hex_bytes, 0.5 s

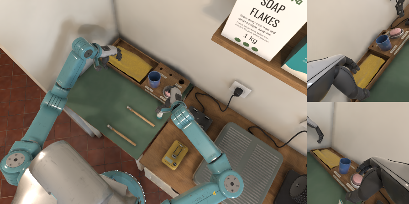R 83 953 413, -37 90 24, 35 -10 93, 66, tips 15 6 125, 21 87 125, 4 88 126. L -177 944 598, -1 100 0, -72 -1 -69, 62, tips 15 -8 124, 21 -85 125, 4 -86 125. Base. Camera 1106, 3 92 38, 100 -3 0

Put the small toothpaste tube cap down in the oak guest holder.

7F55E282F65B9A3CC74ED8008008008008008008008008008008008008008008005A3800800800800800800800800800800800800
